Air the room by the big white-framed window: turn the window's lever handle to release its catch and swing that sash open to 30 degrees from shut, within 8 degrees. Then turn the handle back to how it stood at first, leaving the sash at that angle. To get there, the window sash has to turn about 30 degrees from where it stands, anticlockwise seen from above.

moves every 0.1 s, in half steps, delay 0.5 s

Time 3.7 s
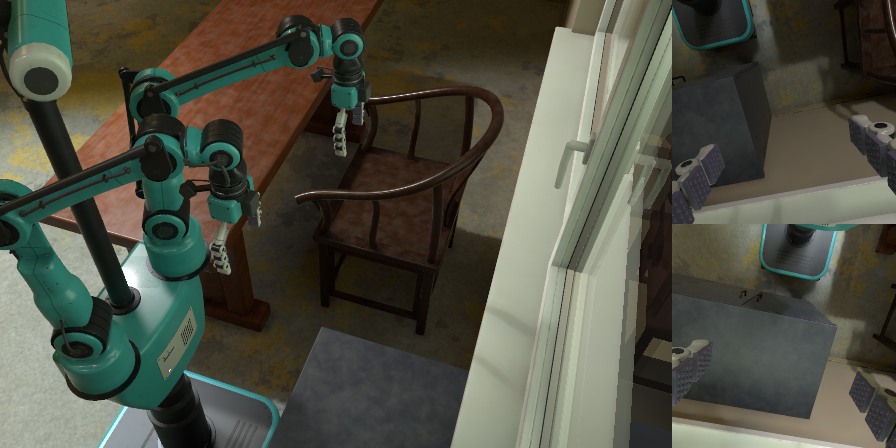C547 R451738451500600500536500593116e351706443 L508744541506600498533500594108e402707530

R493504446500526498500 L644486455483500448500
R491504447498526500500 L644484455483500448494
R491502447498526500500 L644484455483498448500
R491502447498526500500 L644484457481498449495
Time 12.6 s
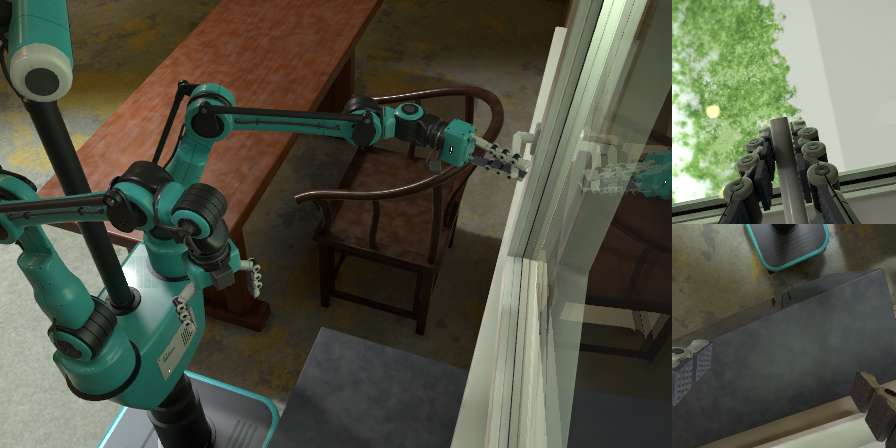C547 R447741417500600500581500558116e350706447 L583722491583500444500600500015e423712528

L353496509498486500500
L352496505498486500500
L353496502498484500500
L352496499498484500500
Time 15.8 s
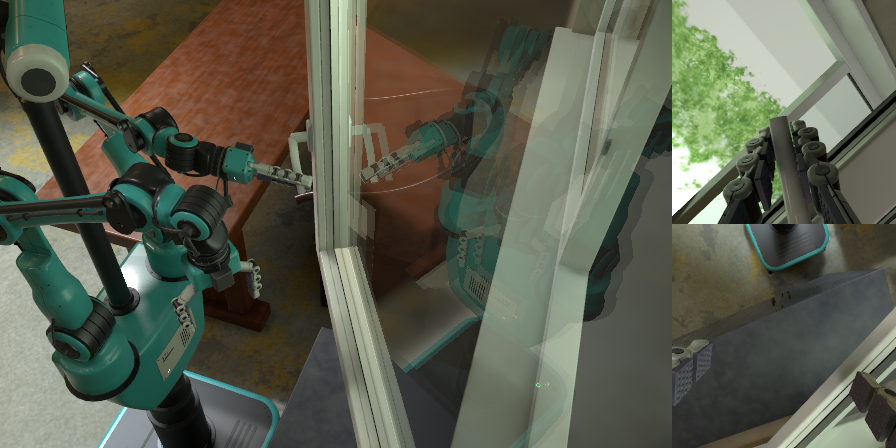C547 R447741417500600501581500558116e351706447 L480735494597521487490581557016e340737573

L491532555556498513500
L490528557556498513500
L490524559556498513500
L489520562555496511500
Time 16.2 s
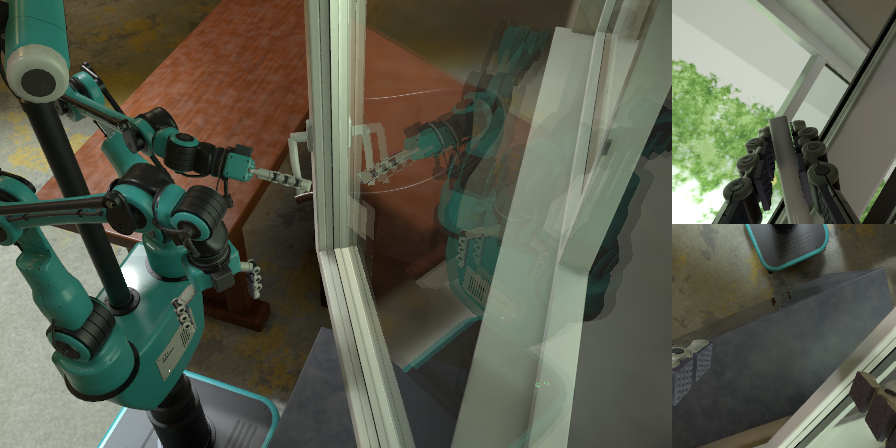C547 R447741417500600501581500558116e351706447 L479740498596529494487562577016e339737573

L489516562553496511500
L488512560549496510500
L489508555543496509500
L490504549536496507500
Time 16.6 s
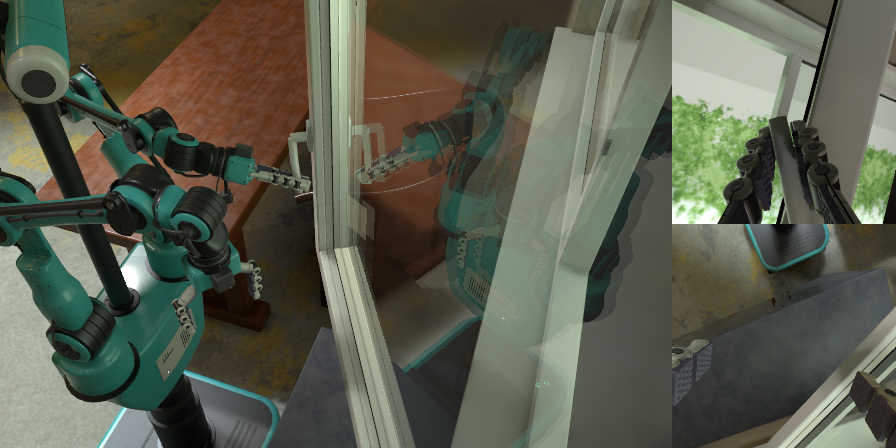C547 R447741416500600501581500558116e351706447 L478743503594533501485541590016e339738573

L493502542530496506500
L494502538524496505500
L493500534519496502500
L494500530515496503500
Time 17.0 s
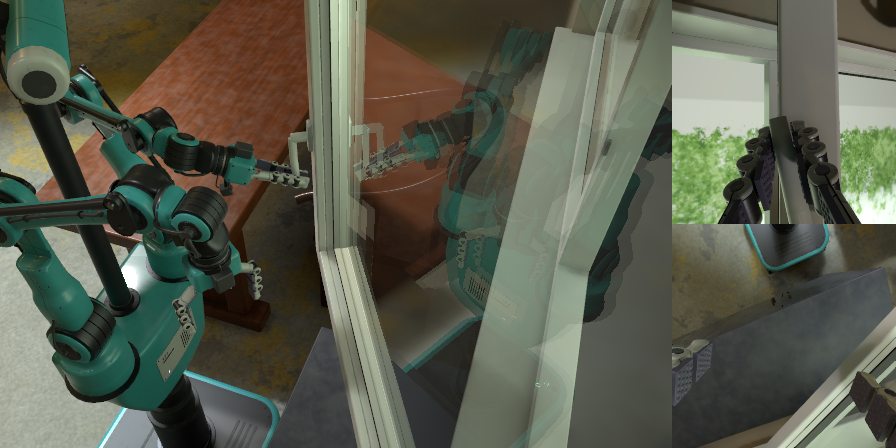C547 R447741416500600501581500558116e351706447 L477745510592537511483514598016e338739573

L494500528
hold
L495500524508496500500
L495500524
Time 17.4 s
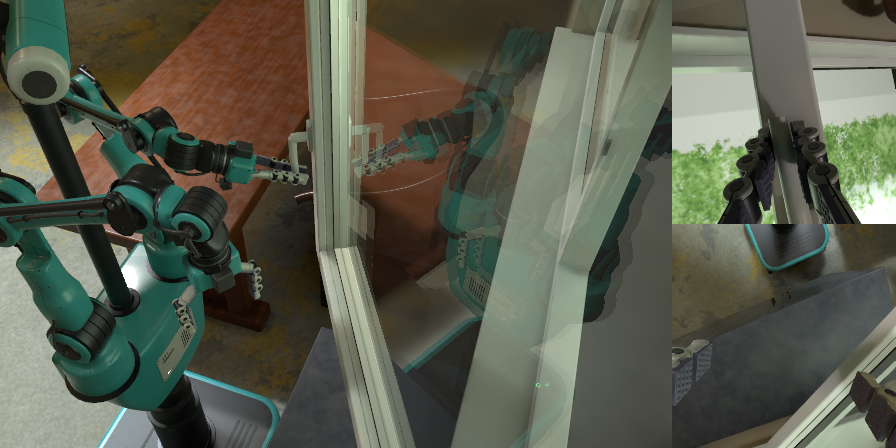C547 R447741416500600501581500558116e350706447 L476746512592537515483503598016e338738573

hold
hold
hold
L501504512498498498523
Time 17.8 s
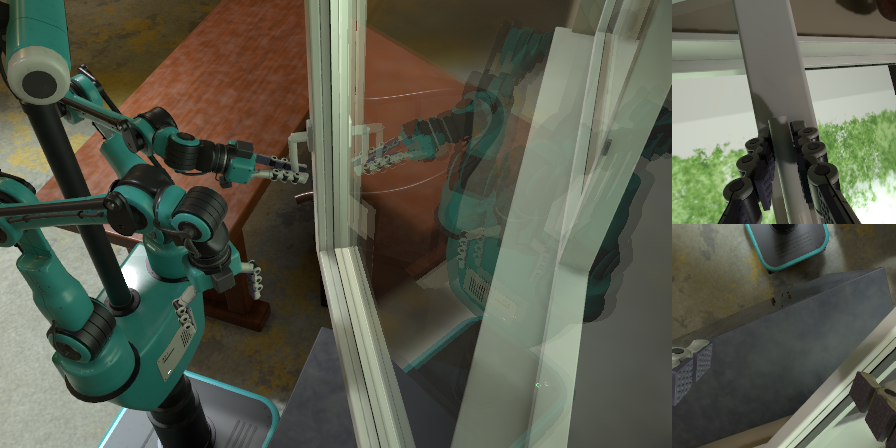C547 R447741416500600501581500558116e350706447 L476746513591538516483499598016e338738573

L502500502493498497532
L502498500491498498500
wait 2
L497498495500500502514
L478498494502500510500
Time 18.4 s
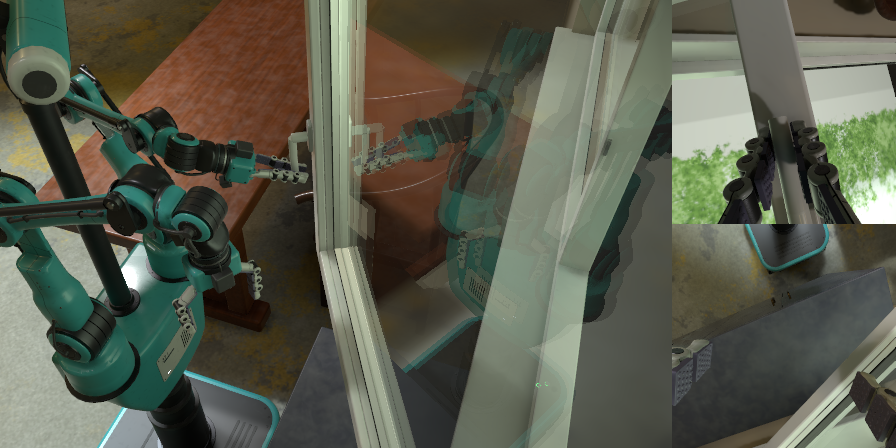C547 R447741417500600501581500558116e350706447 L476746514591537517482499598018e338738572

L458500497502500518521
L438504495500500529500
L425508491497500533525
L414512488494500538500
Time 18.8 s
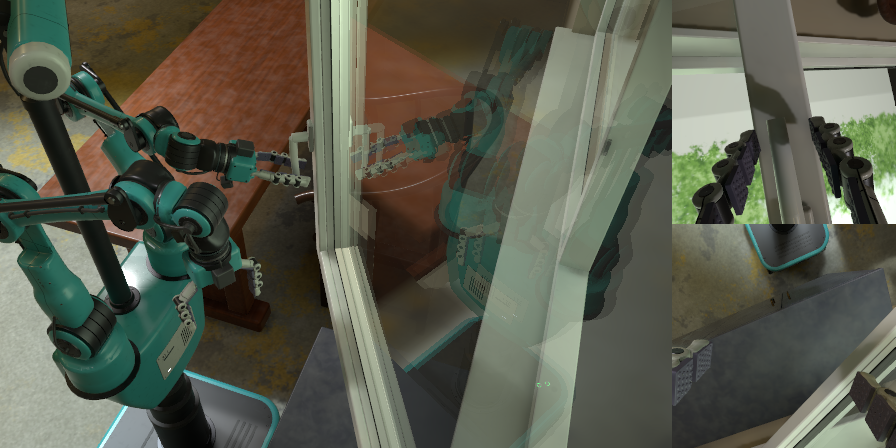C547 R448741418500600500581500558116e351706447 L477746514591537516482503598048e339737573

L409516485494500540525
L409520485493500542500
L411522484493500542500
L417524487494500538500
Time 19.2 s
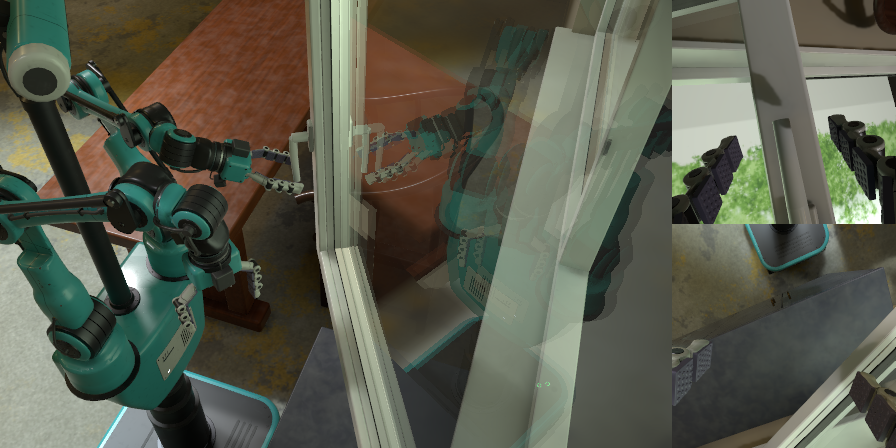C547 R447741417500600500581500558116e351706447 L471746513587546516482500598083e343738578

L426522487495500534500
L447518491497500523500
hold
hold
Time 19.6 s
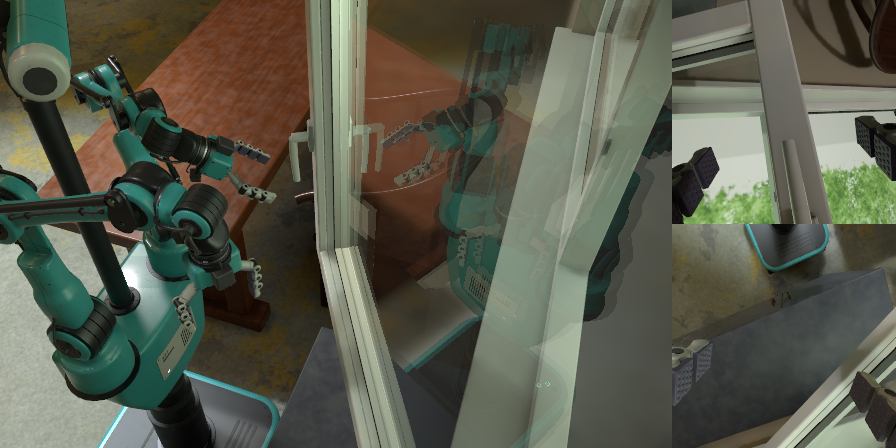C547 R447741417500600500581500558116e351706447 L457749510576563514482500598116e351738584

hold
hold
hold
hold
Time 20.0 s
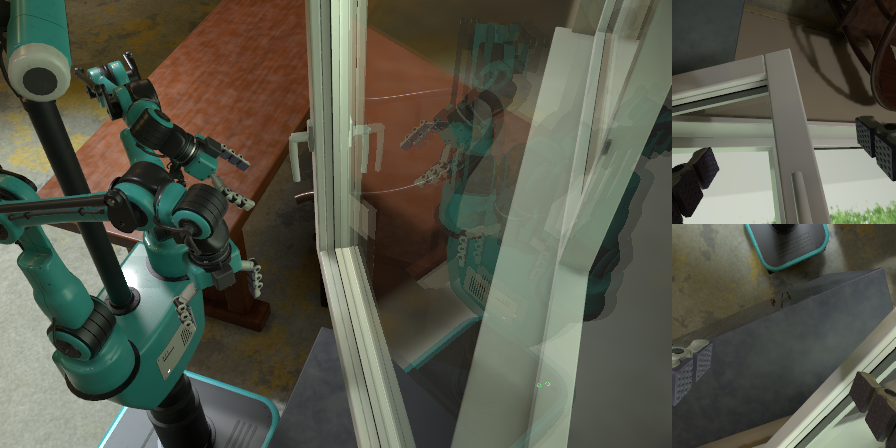C547 R447741417500600500581500558116e351706447 L448752509566575512482500598116e355738587

hold
L500498500
hold
hold
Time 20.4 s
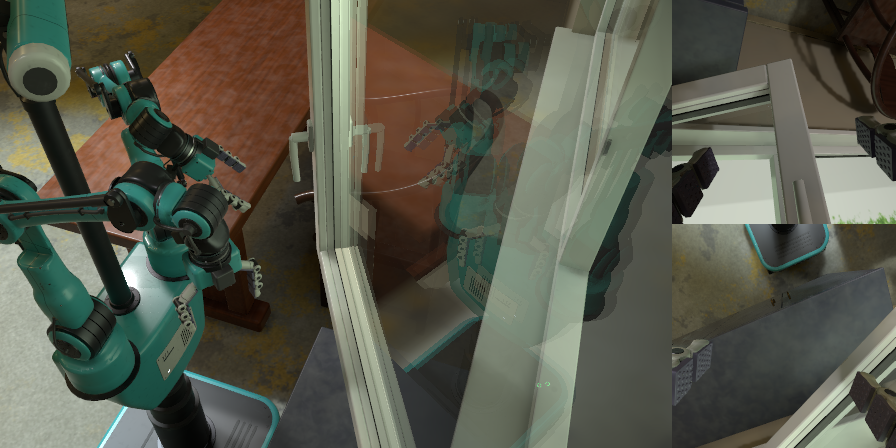C547 R447741417500600500581500558116e351706447 L446753508563576512482500598116e356738587

L498498500
hold
hold
hold
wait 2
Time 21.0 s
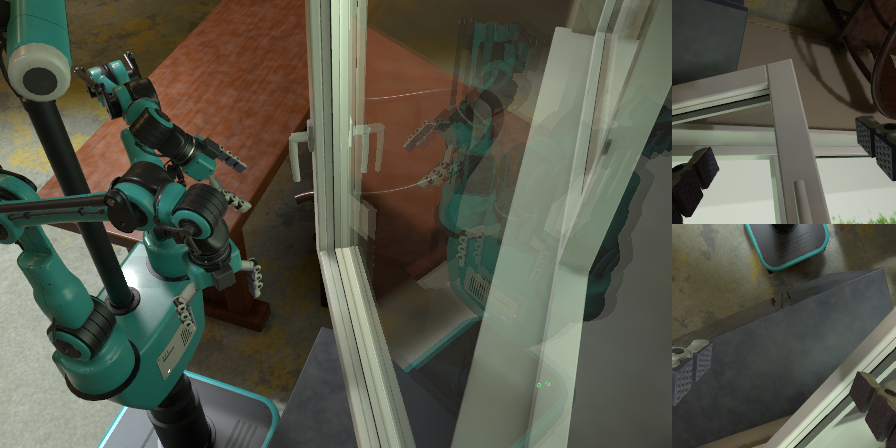C547 R447741417500600500581500558116e351706447 L446753508563576512482500598116e355737587

hold
hold
hold
hold
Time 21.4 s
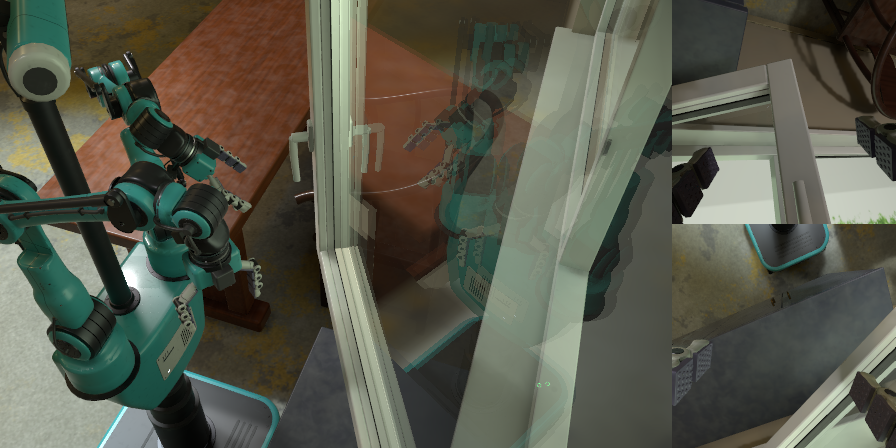C547 R447741417500600500581500558116e351706447 L447753508563576512482500598116e355738587

hold
hold
hold
hold
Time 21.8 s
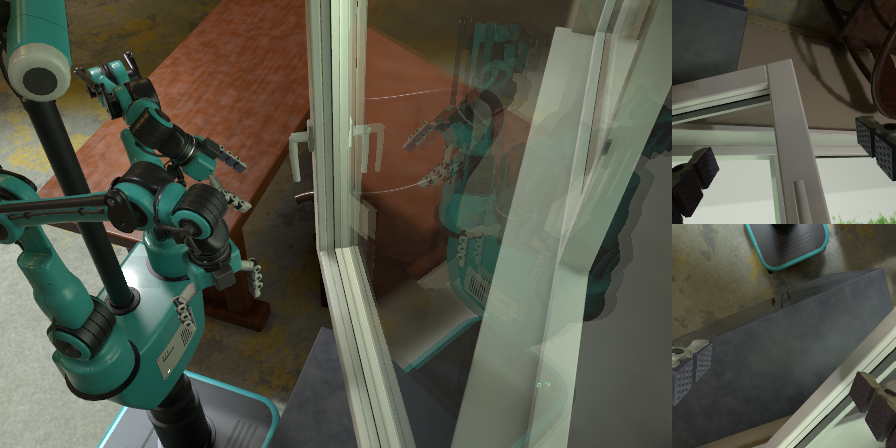C547 R447741417500600500581500558116e351706447 L447753508563576512482500598116e355738587

done
